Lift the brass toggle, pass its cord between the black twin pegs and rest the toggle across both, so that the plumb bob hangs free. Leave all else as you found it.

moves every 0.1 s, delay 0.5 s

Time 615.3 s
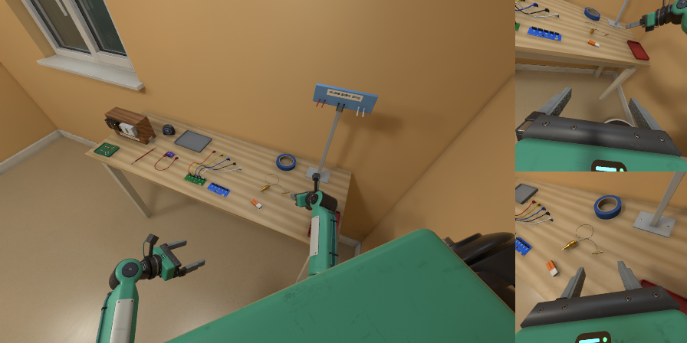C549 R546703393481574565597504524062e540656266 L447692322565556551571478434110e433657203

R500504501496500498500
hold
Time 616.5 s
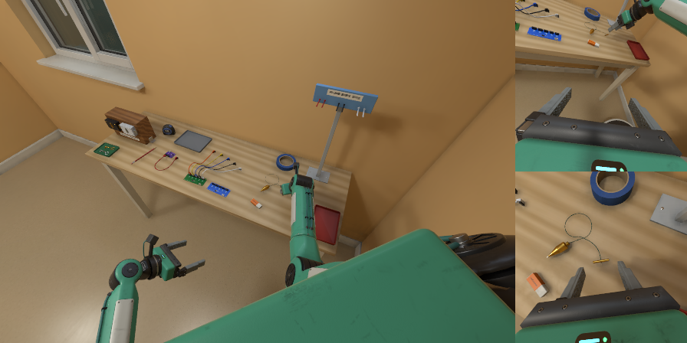C549 R540717406489587549598500522062e536650288 L447692322565556551571478434110e433657203

R499505502e495495509
R499506502500501500460e497496507
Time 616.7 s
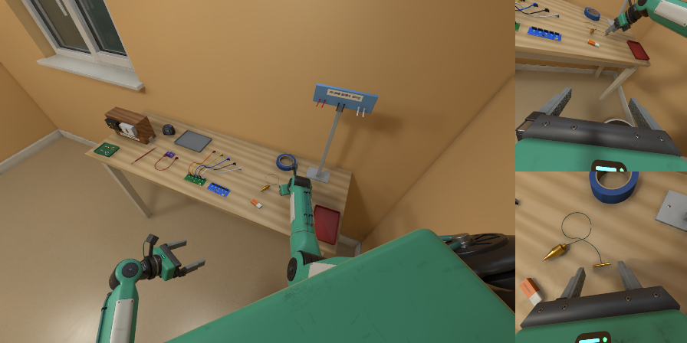C549 R539722409490587549598500521062e538649292 L447692322565556551571478434110e433657203

R499506502500501500460e498497504
R501506502500500499460
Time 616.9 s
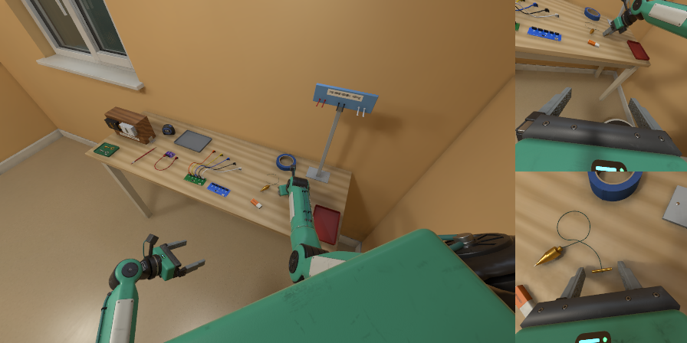C549 R539725410490587549598500521062e538648295 L447692322565556551571478434110e433657202

R501506501500500500490
R501506499500500500490
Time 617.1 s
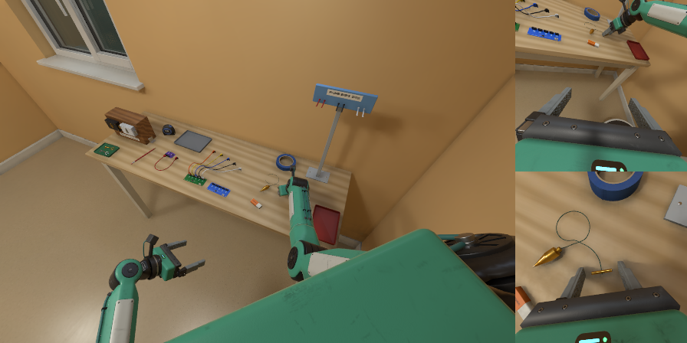C549 R539725412489587549598500521062e537647298 L447692322565556552571478434110e433657204

R501506498500500499490
hold
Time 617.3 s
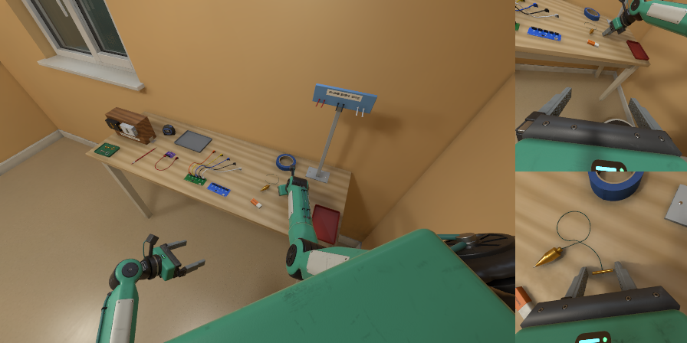C549 R538726412490587549598500520039e536647298 L447692323565556552571478434110e433657204

hold
hold
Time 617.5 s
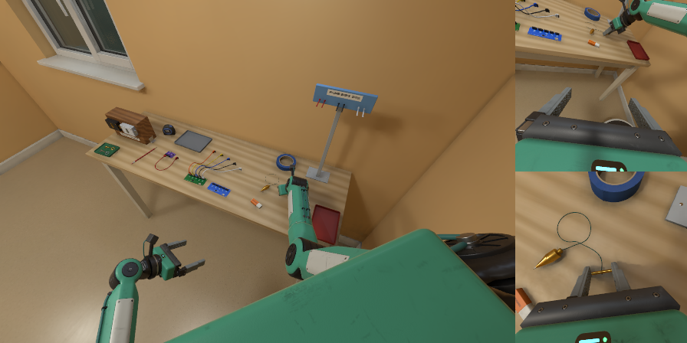C549 R538725412489586549598501521039e536646298 L447692323565556551571478434110e433657204

hold
R500496498
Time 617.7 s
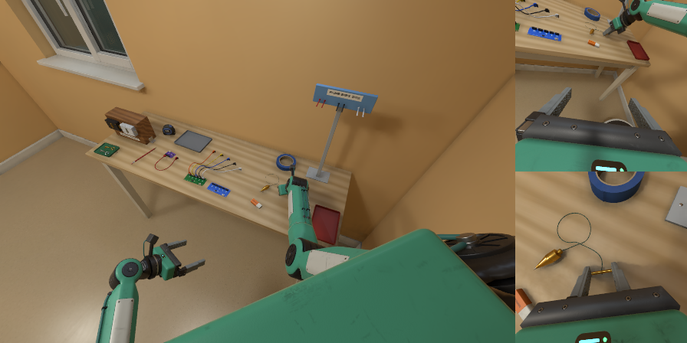C549 R538725412489586550598500521039e536647298 L447692323565556551571478434110e433657204

R499484499
R493466501501499500500
R487452500
R481448500502498501500
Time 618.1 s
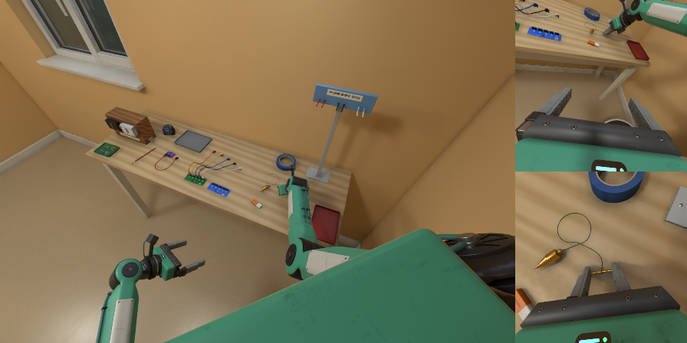C549 R538725412489586550598500521039e536647298 L447692322565556551571478434110e433657204

R478449502502498500500e485496496
R476451503502498500500e496499498
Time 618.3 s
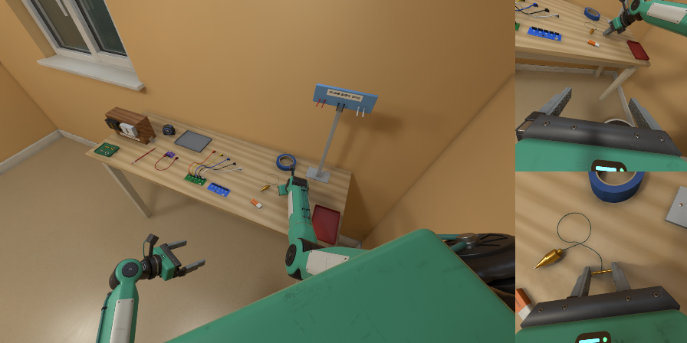C549 R538724411490587549598500521039e535647296 L447692322565556551571478434110e433657203

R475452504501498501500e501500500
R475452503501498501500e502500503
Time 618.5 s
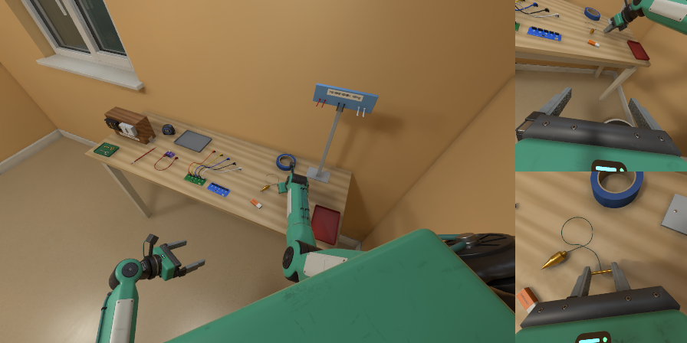C549 R536716411489586550598500522039e531646293 L447692322565556551571478434110e433657202

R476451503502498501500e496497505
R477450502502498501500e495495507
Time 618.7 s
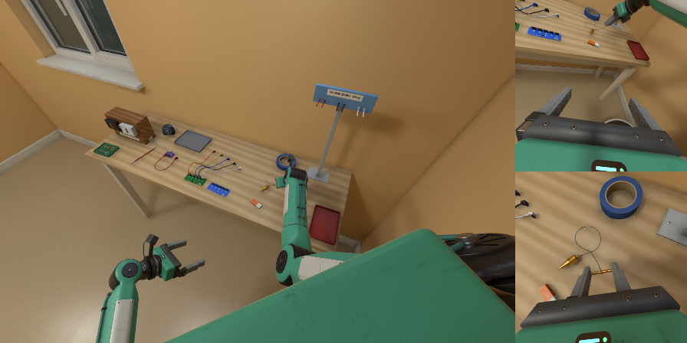C549 R532706412488585551597500523039e527646292 L447692322565556551571478434110e433657203

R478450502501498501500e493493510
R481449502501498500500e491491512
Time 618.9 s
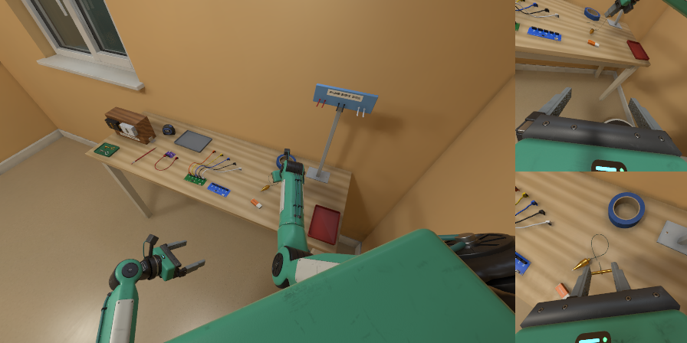C549 R527696413488585551597499524039e527646291 L447692322565556551571478434110e433657203

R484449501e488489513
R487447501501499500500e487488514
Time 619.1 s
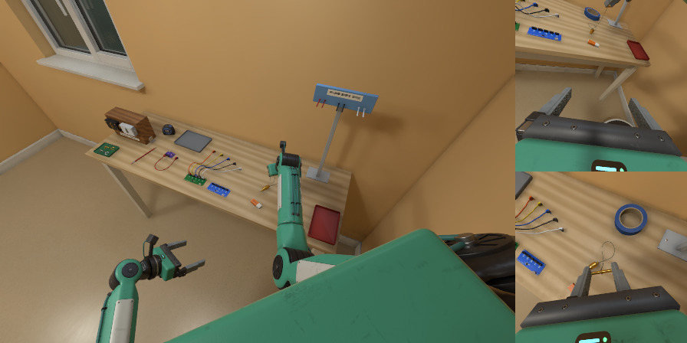C549 R521685413487584552597500526039e527646291 L447692322565556551571478434110e433657202

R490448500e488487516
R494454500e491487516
